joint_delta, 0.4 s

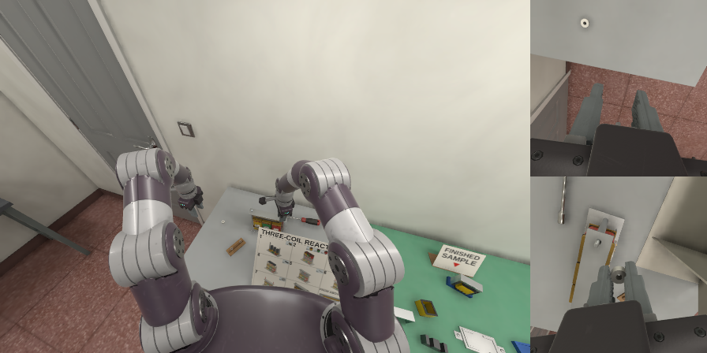R joints -20 35 27 84 0 34 92, 459 -44 197, 1 0 -100, -95 -31 -1, 17. L joints 21 30 27 86 0 37 -125, 450 341 227, 0 0 -100, -97 23 0, 36. Torso joints 827. Base. Camera 14 3 905, 70 5 -71, 6 -100 0

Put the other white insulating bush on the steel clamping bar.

R500482507519500489501483 L501482506518500491499500 B527511500
